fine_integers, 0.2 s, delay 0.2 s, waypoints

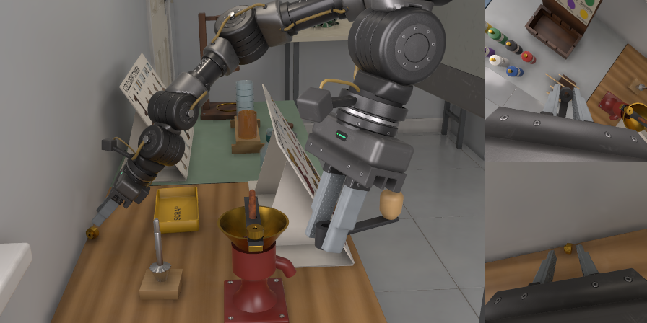R 732 -340 61, 67 -14 -73, -21 -98 0, 40. L 477 296 316, 35 7 -94, 19 -98 0, 23. Base. Camera 683 793 618, -21 -90 -38, -97 24 -3
73187,-34042,6054,28349,-2988,11184,3996,47743,29619,31646,-30451,-2961,-5538,2330,0,0,0

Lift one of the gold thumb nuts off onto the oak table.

74158,-34282,4054,28358,-2939,11192,3396,47813,29649,31640,-30454,-2961,-5523,0,7,0,-4
